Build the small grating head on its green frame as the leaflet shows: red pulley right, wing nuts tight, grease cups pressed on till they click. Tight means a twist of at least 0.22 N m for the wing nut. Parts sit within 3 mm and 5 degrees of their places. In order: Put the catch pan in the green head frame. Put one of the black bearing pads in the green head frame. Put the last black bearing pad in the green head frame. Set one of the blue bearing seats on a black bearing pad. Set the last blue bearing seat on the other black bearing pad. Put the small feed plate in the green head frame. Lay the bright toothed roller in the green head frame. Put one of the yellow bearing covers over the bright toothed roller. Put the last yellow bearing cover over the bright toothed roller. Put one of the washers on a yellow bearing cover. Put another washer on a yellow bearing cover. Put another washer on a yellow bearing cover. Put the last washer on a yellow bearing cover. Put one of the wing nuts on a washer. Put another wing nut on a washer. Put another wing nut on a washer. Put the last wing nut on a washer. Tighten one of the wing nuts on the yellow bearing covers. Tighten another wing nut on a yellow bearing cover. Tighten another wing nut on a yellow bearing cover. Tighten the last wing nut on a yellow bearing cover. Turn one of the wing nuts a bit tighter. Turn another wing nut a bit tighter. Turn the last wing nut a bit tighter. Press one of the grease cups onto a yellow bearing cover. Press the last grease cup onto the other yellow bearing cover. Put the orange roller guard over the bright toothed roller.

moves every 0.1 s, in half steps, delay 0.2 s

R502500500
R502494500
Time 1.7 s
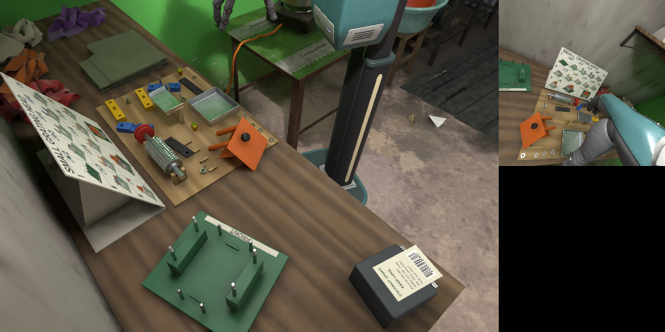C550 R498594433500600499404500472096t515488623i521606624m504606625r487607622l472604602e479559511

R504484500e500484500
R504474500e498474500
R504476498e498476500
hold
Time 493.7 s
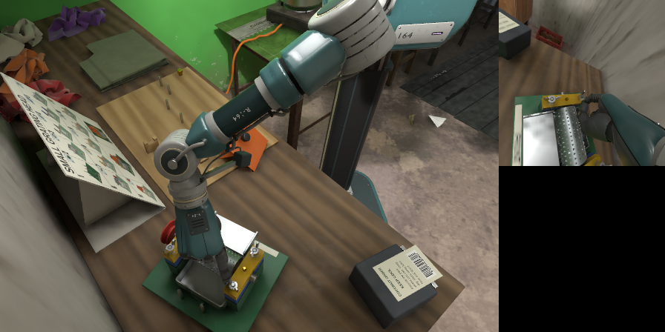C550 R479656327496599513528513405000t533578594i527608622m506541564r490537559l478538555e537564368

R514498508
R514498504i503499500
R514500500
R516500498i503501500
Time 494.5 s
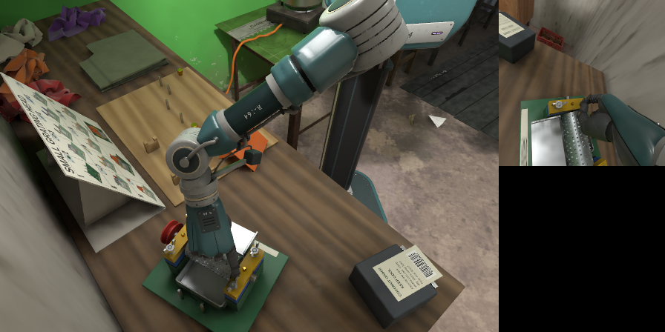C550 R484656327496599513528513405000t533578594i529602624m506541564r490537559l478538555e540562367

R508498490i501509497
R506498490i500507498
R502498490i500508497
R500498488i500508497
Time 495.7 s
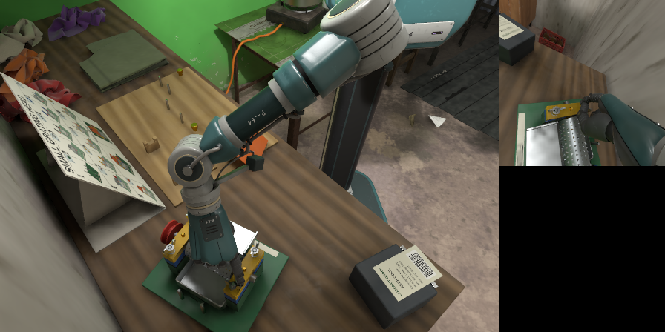C550 R485657324496599514530514406000t533578594i530606622m506541564r490537559l478538555e541564367

Ri497514494
R502496496
R506476502498508502500i497514493
R514446512496514502500
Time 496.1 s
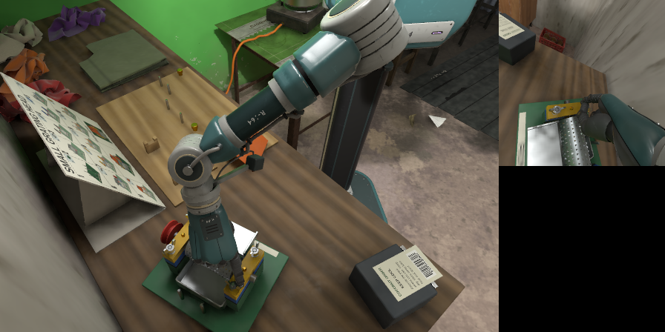C550 R485657325496599514530515406000t533578594i529608622m506541564r490537559l478538555e541564367

R539432537496524502500
R566446574498536500500i499502499
R568482580500536500500i502491504e569442522
R550518559500526500500i502490505e526466515
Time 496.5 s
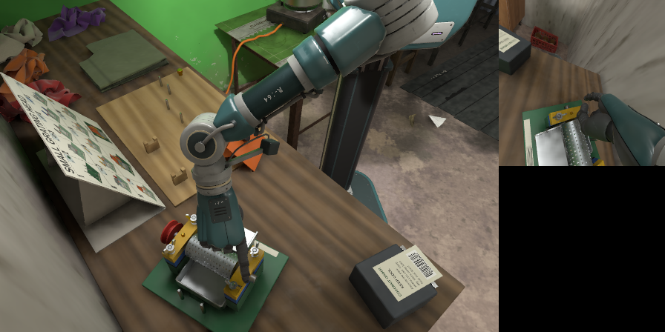C550 R491647329497599513518513403000t533578594i526622616m506541564r490537559l478538555e548556368

R523530531500514500500i502491504e502492504
R506518512e498502500
Re498500500
hold
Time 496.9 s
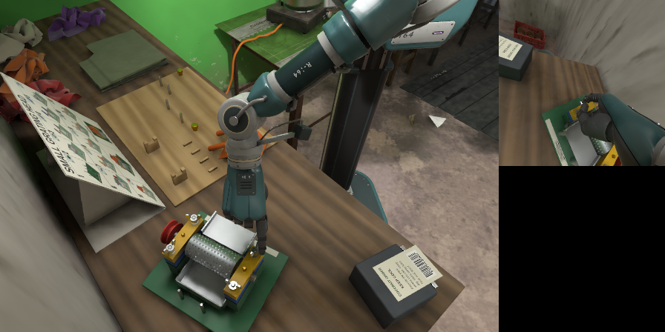C550 R500650340499599512502512401000t533578594i529611621m506541564r490537559l478538555e558547372

R504496504
hold
R502500502
R500504504
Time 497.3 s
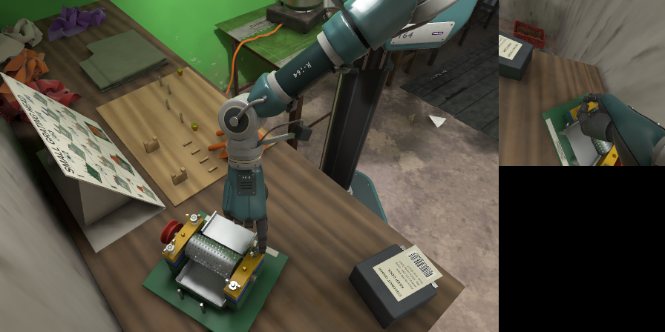C550 R500650340499599513502513401000t533578594i529610621m506541564r490537559l478538555e557547372

R502508504502500500500
R502510506
R502510506500498498500
R500510506
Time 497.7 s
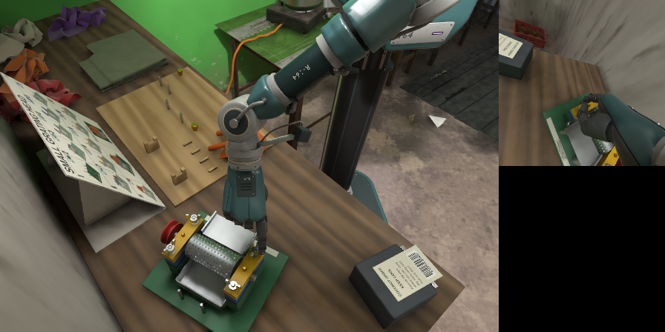C550 R500651340499599514502514401000t533578594i529610621m506541564r490537559l478538555e557548372

R500510504
R502510502
R502508500
R498506500
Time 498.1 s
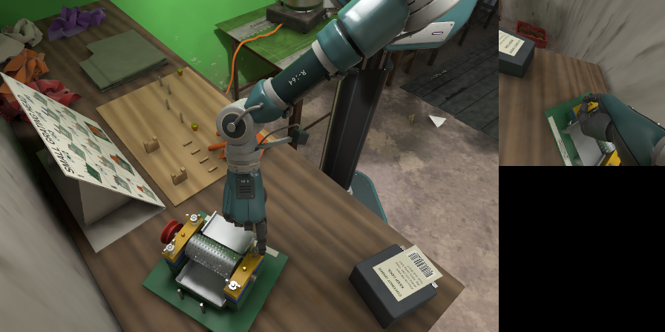C550 R500654341500599513503513401000t533578594i529610621m506541564r490537559l478538555e556549371

R494502498
R492500498
R490498498
R490500498
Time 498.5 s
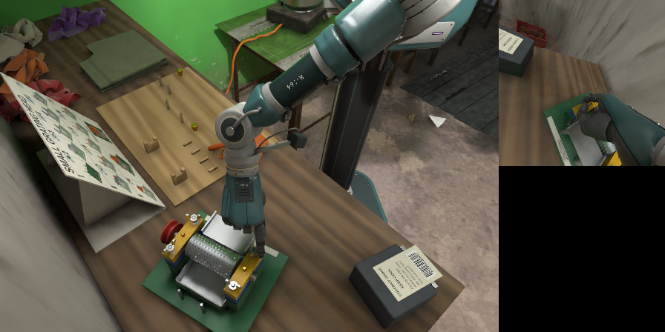C550 R499655340500599513503513401000t533578594i529610621m506541564r490537559l478538555e555551370

R492500500
R492498504
R490498506
R490498506i499499500
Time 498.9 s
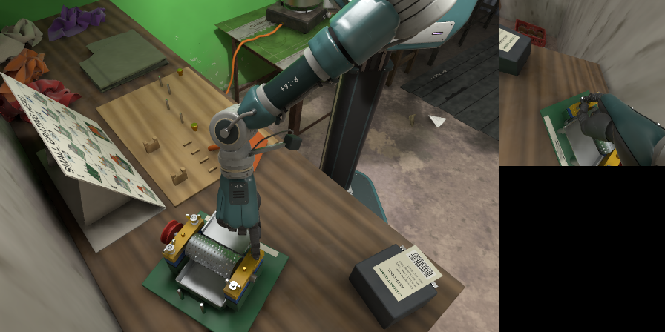C550 R496655340500599513503513401000t533578594i529610621m506541564r490537559l478538555e553551370

R490498508
R490498510i497498501
R492498512i496497501
R494498514
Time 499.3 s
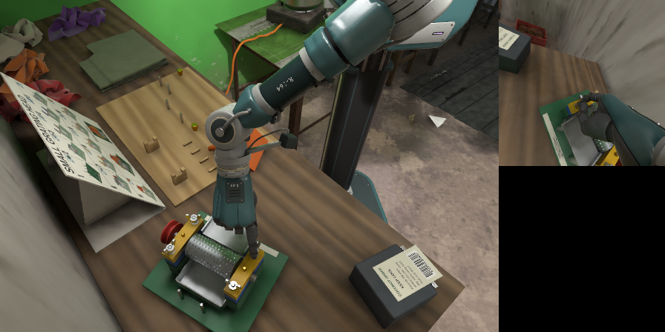C550 R495655340500599513504513401000t533578594i531612620m506541564r490537559l478538555e551552370

R494498516i496495502
R496498516i496496502
R500498516
R504498518i498494503
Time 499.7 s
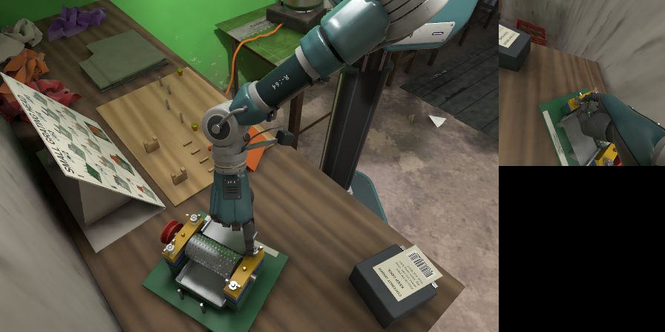C550 R493655342500599513504513401000t533578594i529614619m506541564r490537559l478538555e550551370

R504500518i499493503
R506500516i500491504
R510500512i500491504
R514498510i501491503
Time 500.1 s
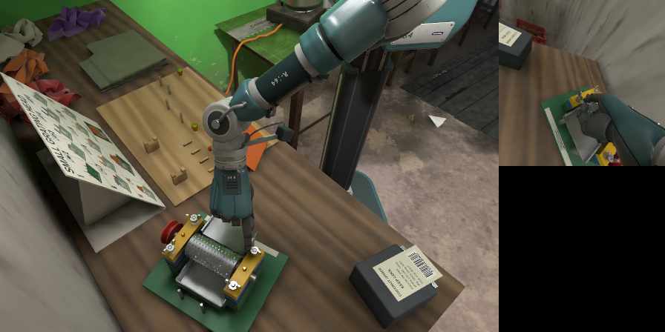C550 R493655345500599513503513401000t533578594i526613620m506541564r490537559l478538555e550551370

R516498508i502494502
R516500508i502495501
R514500504i503497501
R514500500i503497501
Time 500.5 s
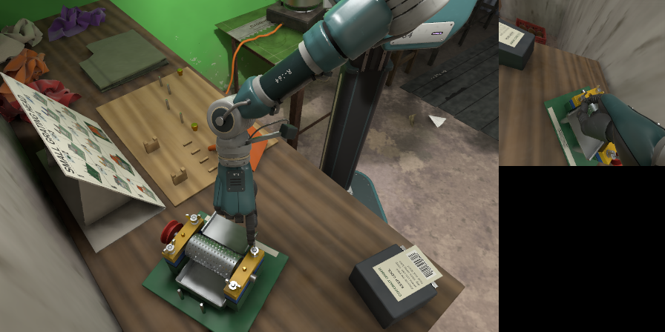C550 R495655346500599513502513401000t533578594i526606623m506541564r490537559l478538555e552550371

R516498496i503499500
R516498496i503500500
R514500496500498500500i503502499
R508500492i503504499
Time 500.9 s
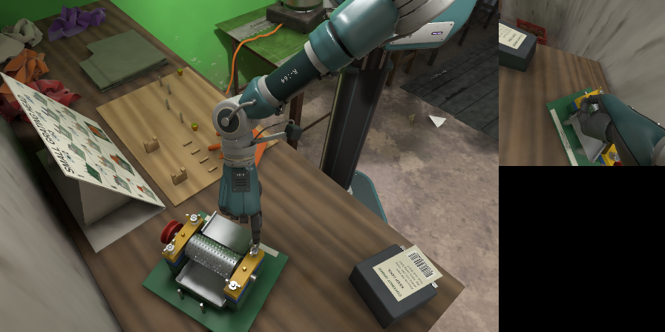C550 R498655346500599513503513401000t533578594i527601624m506541564r490537559l478538555e554550371

R506498490i502506498
R506498488i502507498
R504498488i501508497
R500498490i500508497
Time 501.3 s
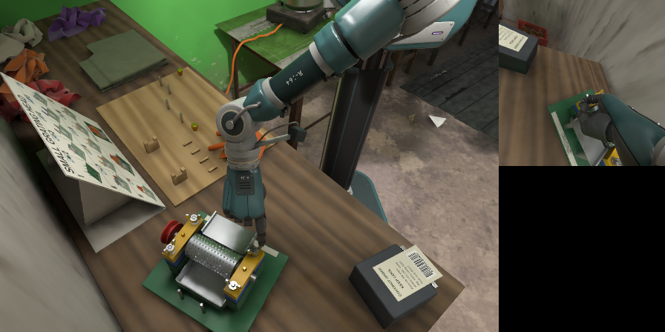C550 R499655344500599514503514401000t533578594i530601624m506541564r490537559l478538555e555550371

R498498490i500509497
R496498490i499510496
R496496490i499511496
R492496494i499510496
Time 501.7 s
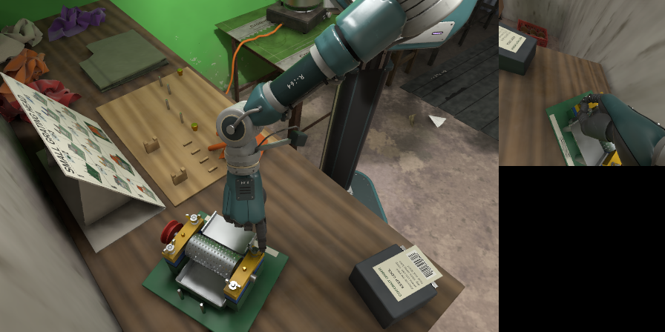C550 R499656342500599514504514401000t533578594i530606623m506541564r490537559l478538555e555551370

R488498496i498508497
R488498498i498505498
R488498498i497503498
R490498502i497500500
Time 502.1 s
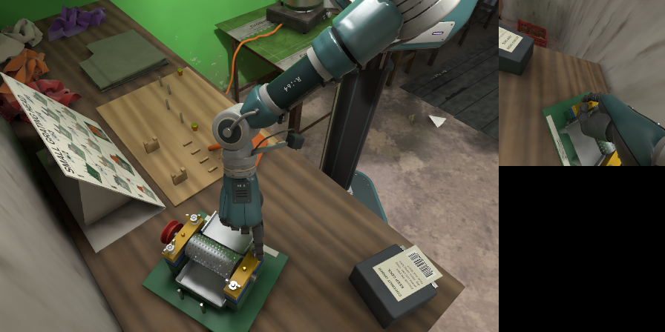C550 R497656340500599514504514401000t533578594i531615619m506541564r490537559l478538555e554552370

R490498506i497500500
R490498508i497497502
R490498508i497496502
R492500510i497495502
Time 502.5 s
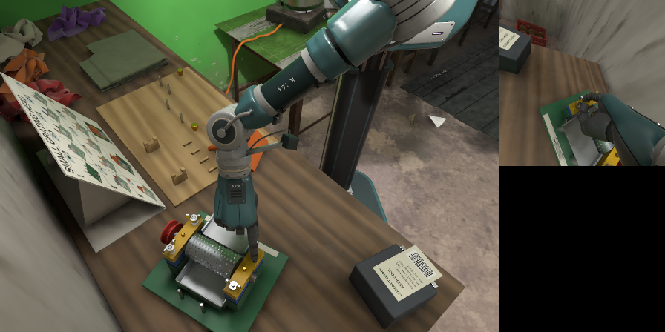C550 R495655340500599514504514401000t533578594i530617618m506541564r490537559l478538555e552552370

R494500512i498497501
R496498514i498496502
R498498514i499496502
R500498516i499492503
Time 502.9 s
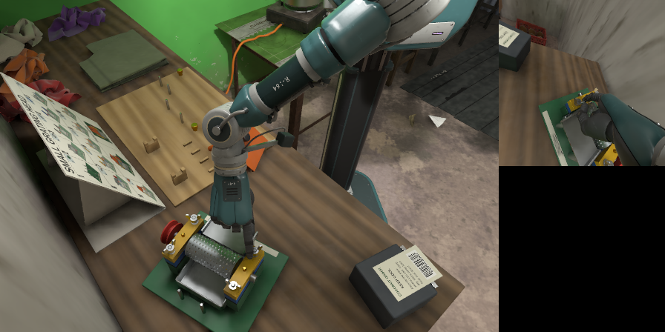C550 R493656342500599513504513401000t533578594i528616619m506541564r490537559l478538555e550552370

R502500516i499493503
R504500516i499492503
R508498516
R510498516i500492503
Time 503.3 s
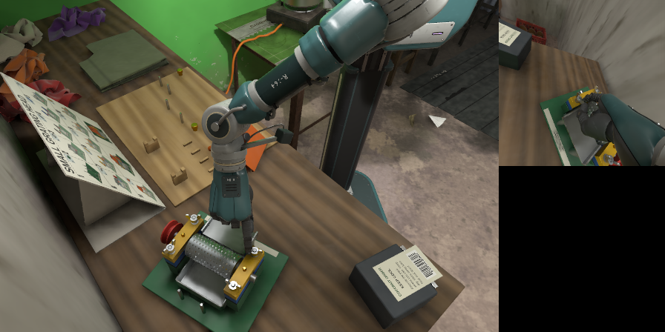C550 R493656344500599513503513401000t533578594i528614619m506541564r490537559l478538555e550552370

R512500514i501491503
R514500510i502491503e500496502
R516500506
R516500506i503495502
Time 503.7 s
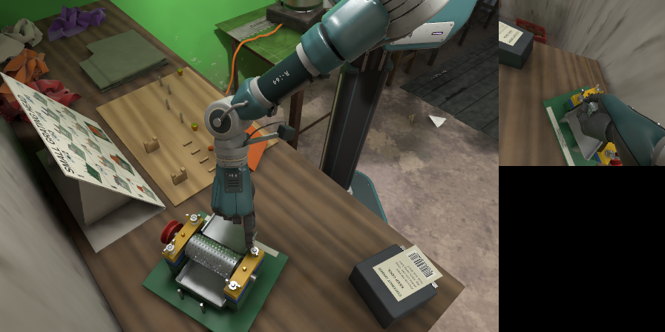C550 R494656346499599513503513401000t533578594i526609621m506541564r490537559l478538555e551551370

R516500504i503498501
R516498500
R516498496i503500500
R514498494
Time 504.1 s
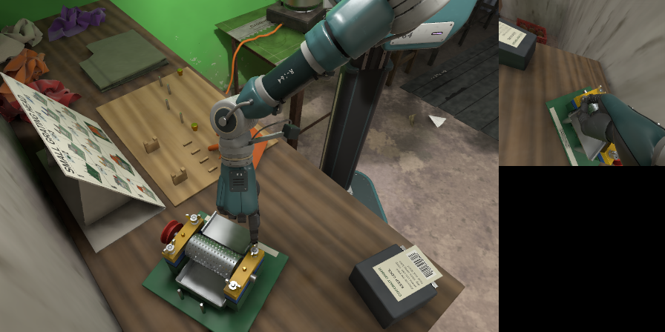C550 R496656347499599513503513401000t533578594i527604623m506541564r490537559l478538555e552550371

R514500494i503502499
R510500492i502503499
R506498490i501505499
R504498488i500506498
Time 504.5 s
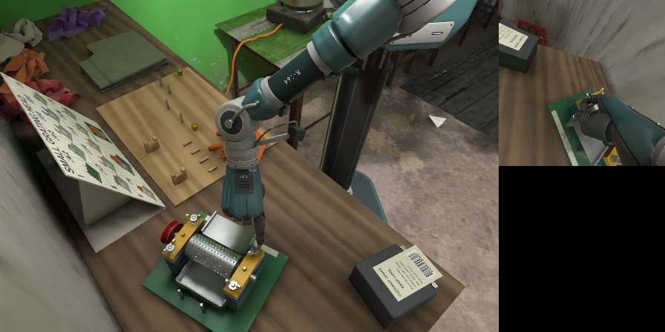C550 R499656345500599514503514401000t533578594i529602624m506541564r490537559l478538555e554550371

R502498488i500507498
R500498490i500507497
R498498492i499509497
R494498492i499510497
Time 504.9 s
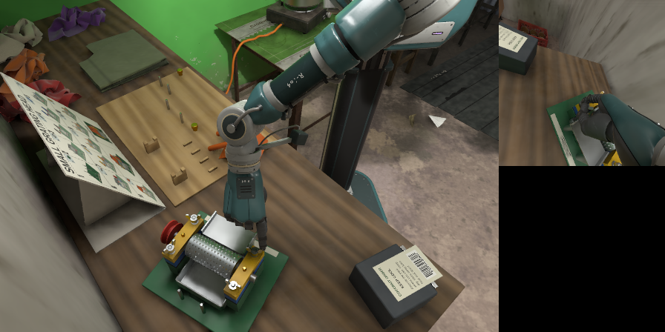C550 R500656343500599514504514401000t533578594i530603624m506541564r490537559l478538555e555550371

R492498492i499511496
R492498492i499510496
R490498494
R488496498i498506497
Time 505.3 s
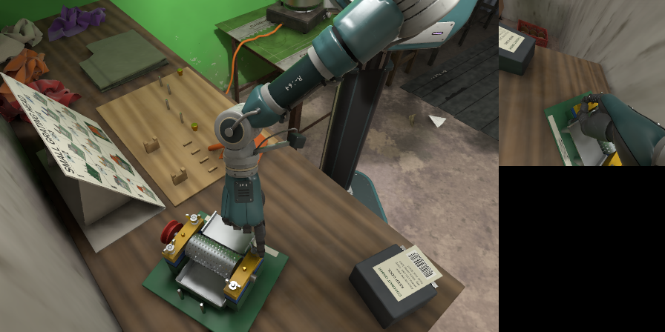C550 R499656341500599514504514401000t533578594i530611621m506541564r490537559l478538555e554551370

R486498502i497503498
R488498504i497501499
R488498506i497498501
R490498508i497497502
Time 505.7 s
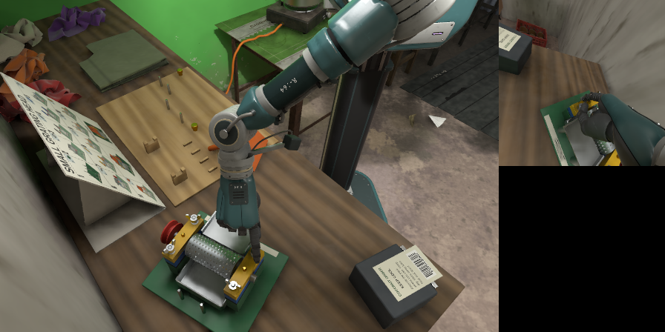C550 R496656340500599514504514401000t533578594i530617618m506541564r490537559l478538555e552552370

R492498510i497495502
R494498510i497495502
R494498510i498494502
R498500514i499494503
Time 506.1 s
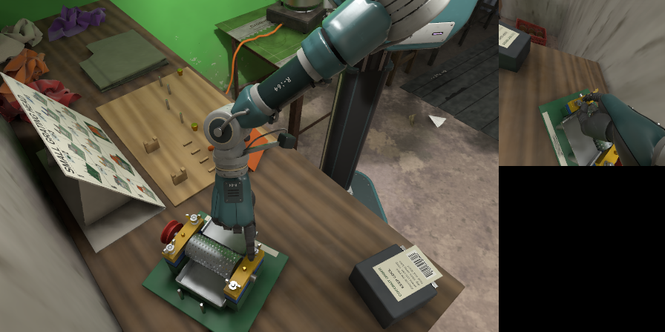C550 R494656341499599513504513401000t533578594i528616619m506541564r490537559l478538555e551552370

R500500516
R502498516i499494503
R502498516
R504500516i500493503
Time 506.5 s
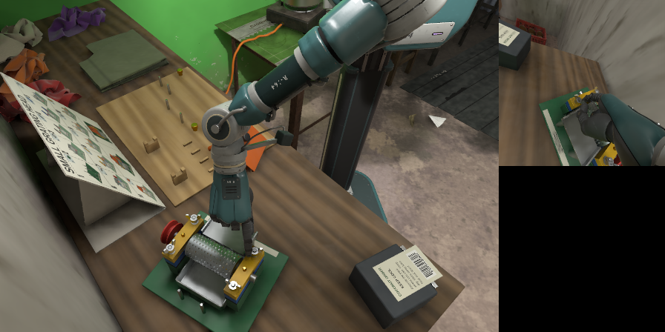C550 R493656343500599513503513401000t533578594i528614619m506541564r490537559l478538555e550552370

R508500514i500492503
R512500514i501491503
R514500514
R514500512i502492503
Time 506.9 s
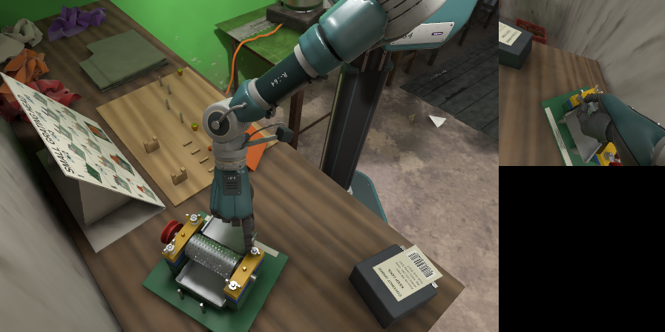C550 R493656345500599513503513401000t533578594i527612620m506541564r490537559l478538555e550551370

R516500506i502495502
R516500502i503497501
R516500502i503498500
R516500500i503499500
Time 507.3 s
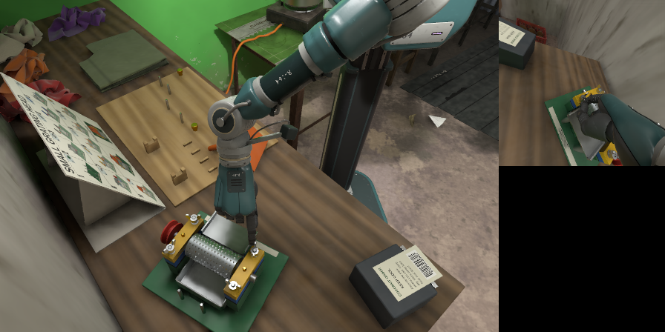C550 R496656346500599513503513401000t533578594i527605623m506541564r490537559l478538555e552550371

R516500498i503500500
R514498494
R510498492
R508498490i501504499
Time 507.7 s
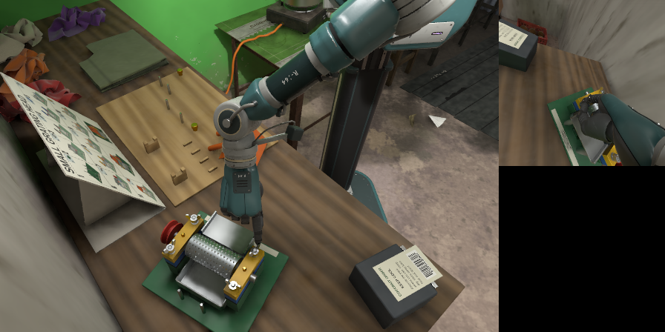C550 R498656346500599514503514401000t533578594i529602624m506541564r490537559l478538555e554550371

R506498490i501506498
R504498490i500507498
R502498490i500508498
R500498490i499509497
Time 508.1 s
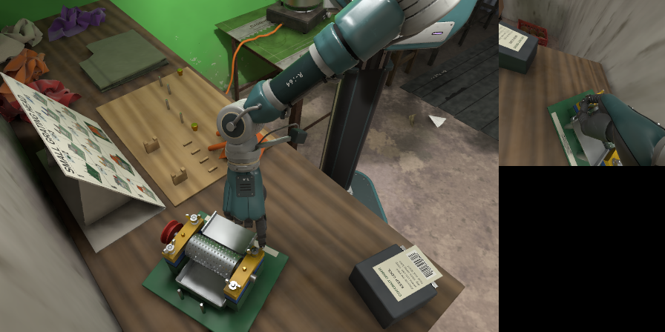C550 R500656344500599514503514401000t533578594i530602624m506541564r490537559l478538555e555550371

R498498490i499509497
R494498490
R492498492i499509496
R490498496i499509496
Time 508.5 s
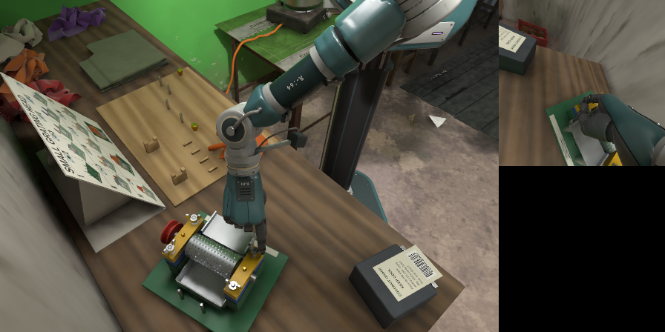C550 R499656341500599514504514401000t533578594i530607623m506541564r490537559l478538555e555551370

R488498496i499508496
R488498496
R488498502i498503498
R488498506i497500500
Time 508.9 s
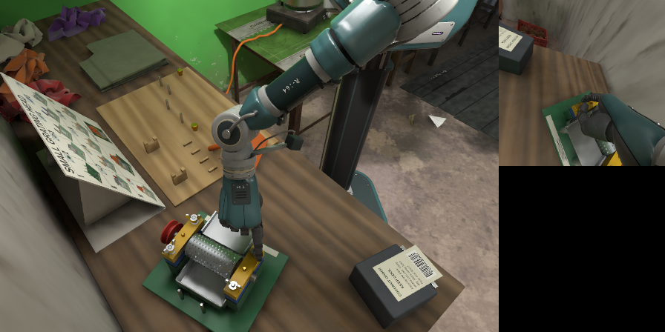C550 R497656340500599514504514401000t533578594i530615619m506541564r490537559l478538555e553552370

R488498506i497498501
R490498508i497496502
R494498510i497496502
R496498512i497495503
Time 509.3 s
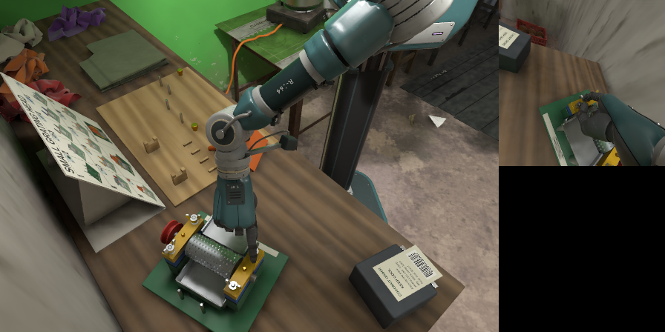C550 R495656340500599514504514401000t533578594i530617618m506541564r490537559l478538555e551552370

R496498512i498494503
R496498514e488494502
R498498516
R502500516i499495502
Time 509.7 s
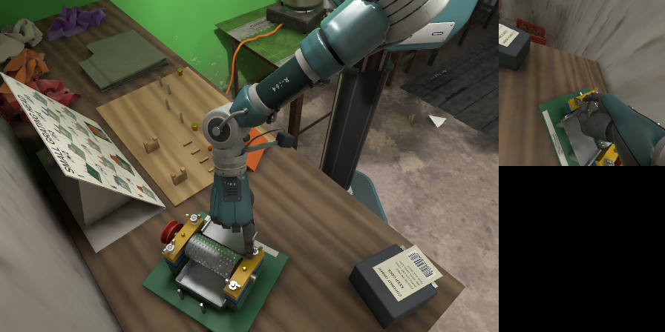C550 R493656342500599513504513401000t533578594i528615619m506541564r490537559l478538555e550552370

R504500516i500494503
R506500516i500493503
R508500514i500492503
R512500514i501491503
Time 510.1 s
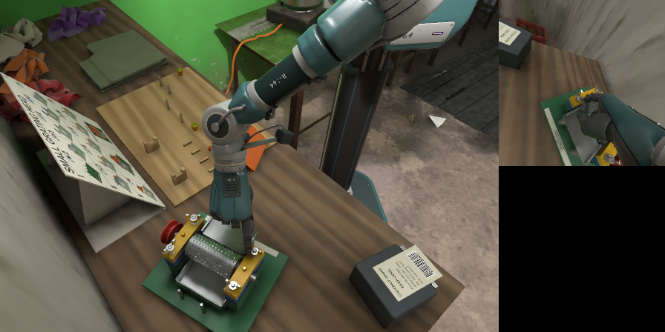C550 R493656344499599513503513401000t533578594i528615619m506541564r490537559l478538555e549551370

R514500512i501490503
R516500510i502491503
R516500508i502494502
R518500504i503497502
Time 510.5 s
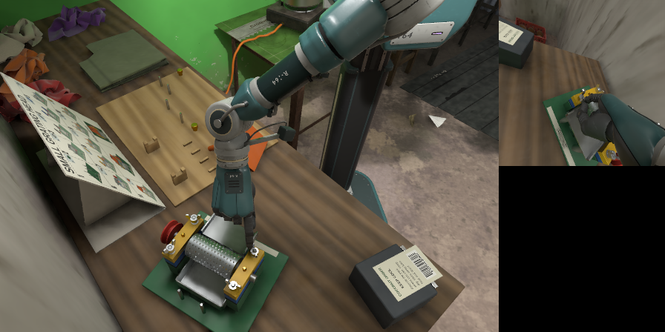C550 R494656346499599513502513401000t533578594i527608622m506541564r490537559l478538555e550550371

R516500498
R516498496i503499500
R514498496i503499500
R512500496
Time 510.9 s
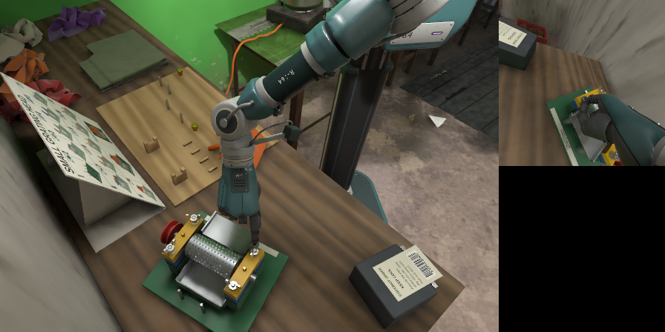C550 R497656346500599513503513401000t533578594i528604624m506541564r490537559l478538555e552550371

R510500492i502503499
R508498490i501505498
R506498488i501507498
R504498488i500508498
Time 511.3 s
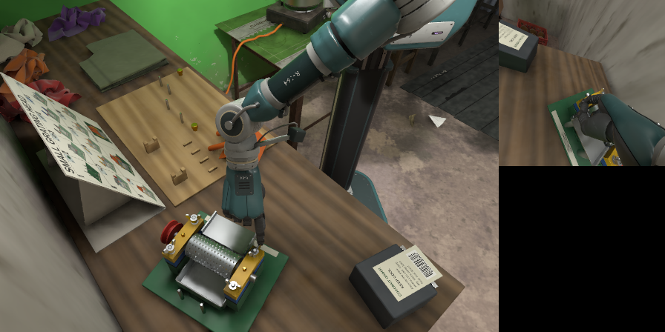C550 R499656345500599513503514401000t533578594i530600625m506541564r490537559l478538555e554550371

R500498488i500508498
R498498490i499509497
R496498492i499509497
R494498492i498509496
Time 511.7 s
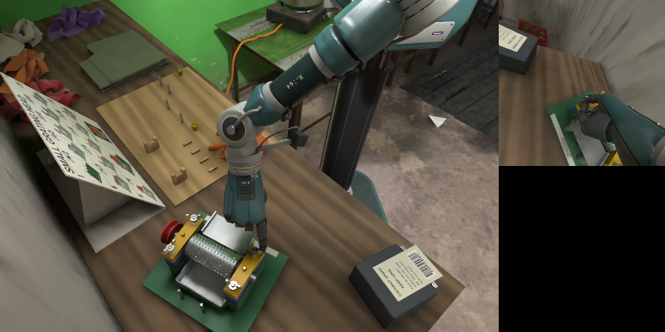C550 R500656342500599514504514401000t533578594i530604624m506541564r490537559l478538555e554550370

R492498492i498510496
R490498494i498510496
R488498496i498509496
R488496496i497507497
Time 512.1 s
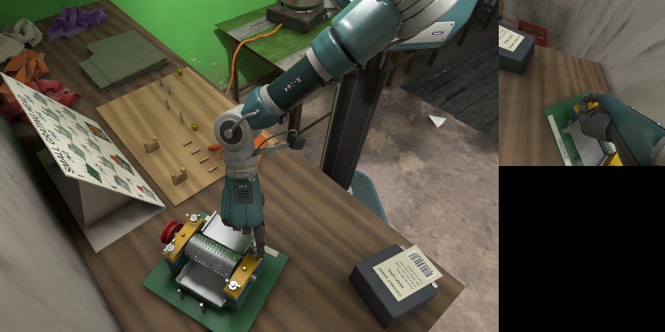C550 R498657341500599514504514401000t533578594i530610621m506541564r490537559l478538555e553551370

R486496500
R486498504
R488498508i497502499
R490498510
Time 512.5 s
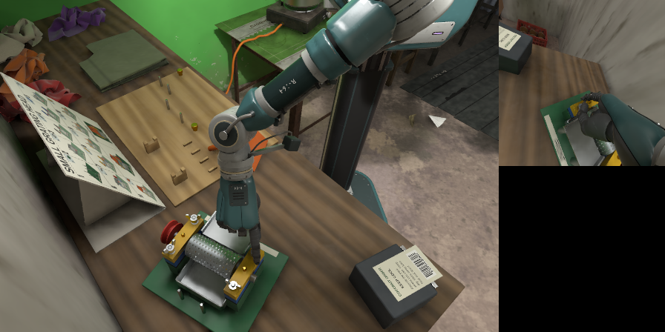C550 R496656340500599513504513401000t533578594i529619617m506541564r490537559l478538555e552552370

R492498510i500499500
R496498510i501491504
R498498512i501490504
R500498514
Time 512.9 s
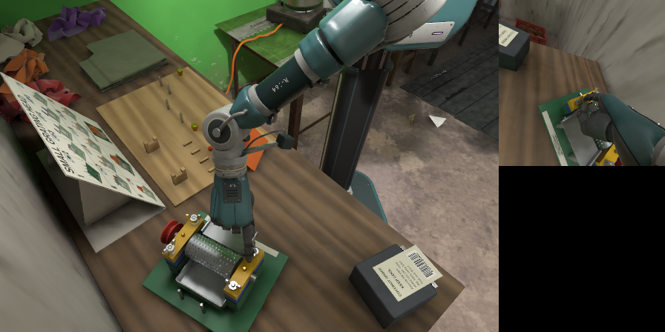C550 R493656341500599513503513401000t533578594i527619617m506541564r490537559l478538555e550552370

R500498514i501497501
R500498510i501499501
R502500506i501498501
Ri501499501
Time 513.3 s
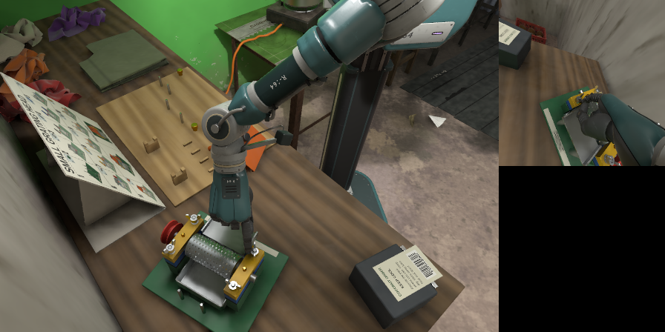C550 R493656344500599513503513401000t533578594i528611621m506541564r490537559l478538555e549551370

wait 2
R504498504i501499500
R506500508i501500500
R508500512i501499500
R510498514
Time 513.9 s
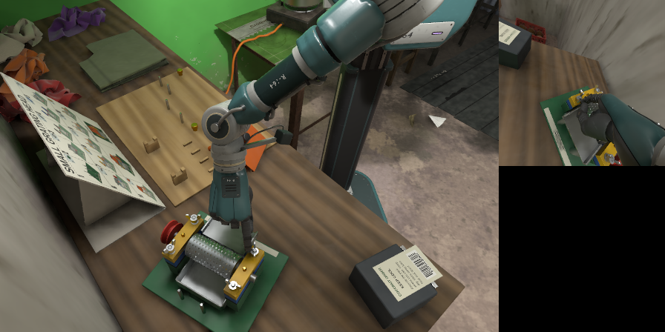C550 R493656344500599513503513401000t533578594i528610622m506541564r490537559l478538555e549551370

R512498514i503497501
R514498510
R518496508i504494502
R502496504500498500500i504493503
